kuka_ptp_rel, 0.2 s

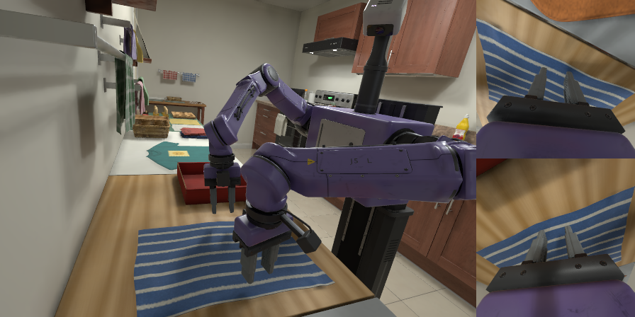R joints 124 -3 44 78 -11 -70 -12, 502 40 56, -9 9 -99, -98 18 10, 37. L joints 118 57 55 100 -42 -92 -13, 497 279 56, -8 -10 -99, 97 23 -10, 36. Torso joints 647. Base. Camera 690 623 393, -33 -90 -30, -94 31 11

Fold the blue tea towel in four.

R: PTP_REL {A1 -1.39, A2 -1.67, A3 -0.37, A4 -2.22, A5 -2.12, A6 -0.60, A7 -3.15}
L: PTP_REL {A1 -1.31, A2 -1.40, A3 0.32, A4 -0.56, A5 -3.11, A6 1.44, A7 -3.83}
L: GRIP(37.3)
